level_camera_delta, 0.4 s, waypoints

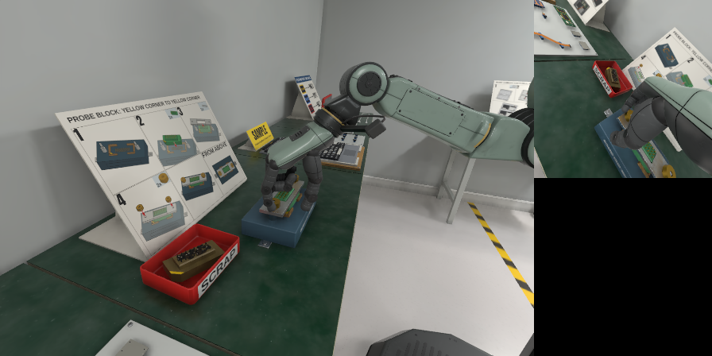R 52 263 471, 0 100 0, -99 0 -10, 31, tips 20 22 149, 19 92 150, 8 52 89, -13 49 79. Camera 353, 1 40 91, 100 -3 0

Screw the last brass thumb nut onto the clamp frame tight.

R476488514500489500501t499500499i500500500m500500500r500500499
